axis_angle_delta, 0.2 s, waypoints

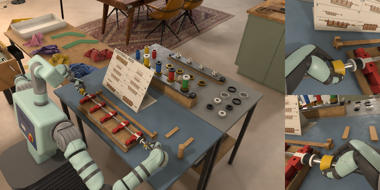R 415 -421 42, -11 79 -60, 98 1 -17, 19, tips 12 16 105, 12 59 105, 6 38 52. L 413 247 42, -26 -78 -57, -90 -1 43, 20, tips 13 -16 104, 13 -59 106, 5 -38 53. Base. Camera -176 -1000 1089, 53 56 -64, 73 -69 0

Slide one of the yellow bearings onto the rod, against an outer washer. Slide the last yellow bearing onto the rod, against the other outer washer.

right position: 0.0 1.9 0.0; rotation: 0.95 -0.16 0.27 0.2; gripper: 0.4; thumb: 0.1 1.2 -0.2; index: 0.2 -1.2 -0.3; middle: 0.0 0.0 0.0
left position: 0.0 -1.9 0.1; rotation: -0.87 -0.39 0.30 0.2; gripper: 0.5; thumb: 0.1 -1.0 -0.2; index: 0.1 1.1 -0.2; middle: 0.0 0.0 0.0
base: 0.0 0.0 0.0
